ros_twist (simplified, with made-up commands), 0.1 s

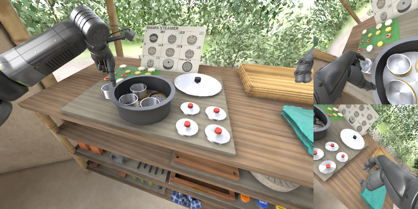R 455 -326 242, -1 0 -100, 100 0 -1, 33, tips 15 23 124, 23 71 125, 7 71 125, -10 40 66, -21 39 59. L 658 224 141, -1 0 -100, -94 -35 1, 61, tips 15 5 124, 15 -98 125, 6 -44 74, -10 -40 66, -22 -40 59. Base. Camera 192 5 381, 77 6 -63, 6 -100 -1

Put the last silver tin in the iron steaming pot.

right_twist: {linear: {x: 0.000, y: 0.000, z: 0.000}, angular: {x: 0.00, y: 0.00, z: 0.00}}
right_gripper: {position: 0.033}
right_thumb: {thumb_x: 0.000, thumb_y: 0.000, thumb_z: 0.000}
right_index: {index_x: 0.000, index_y: 0.000, index_z: 0.000}
right_middle: {middle_x: 0.000, middle_y: 0.000, middle_z: 0.000}
right_ring: {ring_x: 0.000, ring_y: 0.000, ring_z: 0.000}
right_little: {little_x: 0.000, little_y: 0.000, little_z: 0.000}
left_twist: {linear: {x: 0.114, y: 0.125, z: -0.066}, angular: {x: 0.00, y: 0.00, z: 0.00}}
left_gripper: {position: 0.060}
left_thumb: {thumb_x: 0.000, thumb_y: 0.000, thumb_z: 0.000}
left_index: {index_x: 0.000, index_y: 0.000, index_z: 0.000}
left_middle: {middle_x: 0.000, middle_y: 0.000, middle_z: 0.000}
left_ring: {ring_x: 0.000, ring_y: 0.000, ring_z: 0.000}
left_little: {little_x: 0.000, little_y: 0.000, little_z: 0.000}
cmd_vel: {linear: {x: 0.000, y: 0.000}, angular: {z: 0.00}}
